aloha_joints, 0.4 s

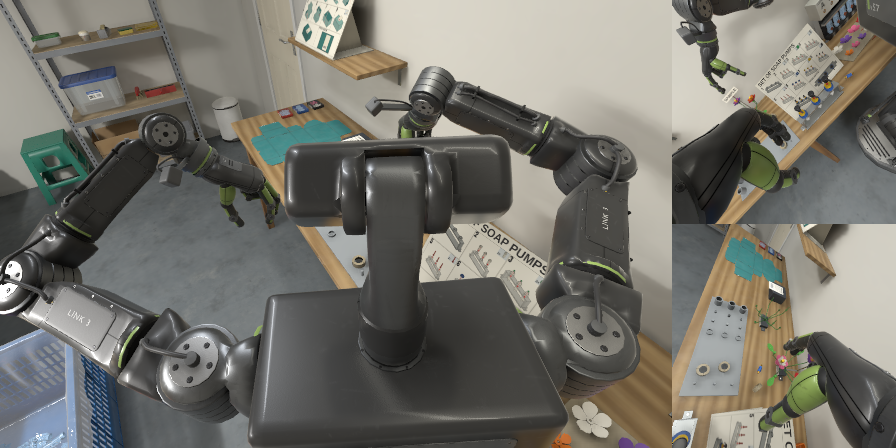R joints 101 32 -76 93 68 -91 58, 560 -116 401, 0 1 -100, 100 0 0, 96, tips 15 -12 123, 23 106 124, 6 106 125, -10 40 66, -21 39 60. L joints 102 67 -72 109 125 -84 -31, 379 221 405, 0 0 -100, -16 99 0, 41, tips 15 -19 124, 23 -75 126, 7 -75 126, -10 -41 66, -21 -39 59. Torso joints 457. Base. Camera -184 35 849, 76 4 -65, -3 -100 -9
[1.784, 1.163, -1.265, 1.899, 2.182, -1.459, -0.536, 0.43, 0.015, -0.019, 0.124, 0.023, -0.075, 0.126, 0.007, -0.075, 0.126, -0.010, -0.041, 0.066, -0.021, -0.039, 0.059, 1.770, 0.559, -1.323, 1.620, 1.192, -1.581, 1.016, 1.00, 0.015, -0.012, 0.123, 0.023, 0.106, 0.124, 0.006, 0.106, 0.125, -0.010, 0.040, 0.066, -0.021, 0.039, 0.060, 0.457, 0.000, 0.000, 0.000]

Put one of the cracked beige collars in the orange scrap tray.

[1.784, 1.162, -1.265, 1.898, 2.182, -1.460, -0.536, 0.42, 0.015, -0.019, 0.124, 0.024, -0.075, 0.126, 0.007, -0.075, 0.126, -0.010, -0.041, 0.066, -0.021, -0.039, 0.059, 1.727, 0.518, -1.351, 1.588, 1.134, -1.559, 1.067, 0.75, 0.015, 0.005, 0.124, 0.024, 0.086, 0.126, 0.006, 0.089, 0.125, -0.010, 0.040, 0.066, -0.022, 0.039, 0.060, 0.457, 0.000, 0.000, 0.000]
